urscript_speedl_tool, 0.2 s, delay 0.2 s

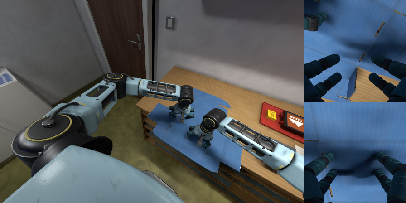R 258 586 222, 0 100 0, -83 0 56, 71, tips 19 -44 131, 19 43 131, -19 45 131, -19 -43 131. L 176 536 348, 13 98 16, -97 10 21, 48, tips 19 32 116, 19 -31 115, -19 -31 115, -19 32 115. Base. Camera 1423, 0 76 65, 100 0 0

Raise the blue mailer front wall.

speedl(in_tool([-0.128, 0.000, 0.012, 0.00, 0.00, 0.00]), a=5) # right
rq_move(81) # right
set_thumb([0.000, -0.016, 0.000]) # right
set_index([0.000, 0.025, 0.001]) # right
set_middle([0.000, 0.025, 0.001]) # right
set_ring([0.000, -0.025, 0.001]) # right
speedl(in_tool([0.219, 0.148, -0.028, 0.20, -0.18, -1.22]), a=5) # left
rq_move(146) # left
set_thumb([0.000, 0.000, 0.000]) # left
set_index([0.000, 0.000, 0.000]) # left
set_middle([0.000, 0.000, 0.000]) # left
set_ring([0.000, 0.000, 0.000]) # left
set_base([0.000, 0.000, 0.00])
